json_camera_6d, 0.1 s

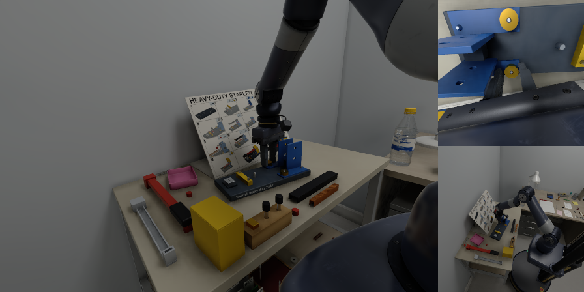R 167 50 687, 8 95 31, -78 25 -57, 31. Camera 318, -8 -95 -31
{"arm": {"position": [0.167, 0.050, 0.687], "rotation": [0.623, 0.198, -0.757, -0.778, 0.252, -0.575], "gripper": 0.031}}

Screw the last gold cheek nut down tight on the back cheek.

{"arm": {"position": [0.167, 0.050, 0.687], "rotation": [0.889, 0.081, -0.450, -0.451, 0.316, -0.835], "gripper": 0.039}}
